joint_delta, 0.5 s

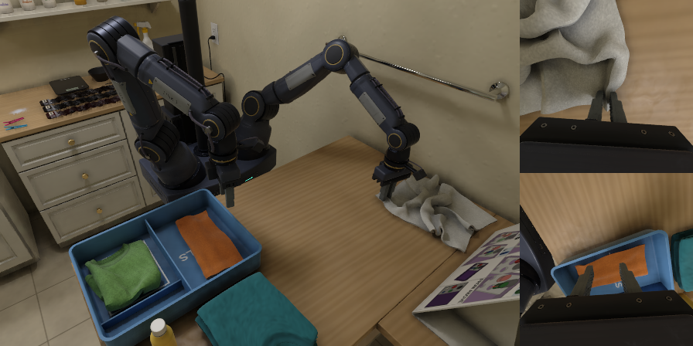R joints -35 14 -19 108 -16 66 -51, 387 -155 153, -1 0 -100, 96 -27 -1, 44. L joints 15 43 5 74 -27 61 -11, 560 334 16, 0 0 -100, -22 -98 0, 11. Torso joints 450. Base. Camera 966 -480 733, -64 48 -61, 60 80 0

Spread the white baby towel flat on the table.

R500500500499500500500500 L499499500502500500501496 B500500500
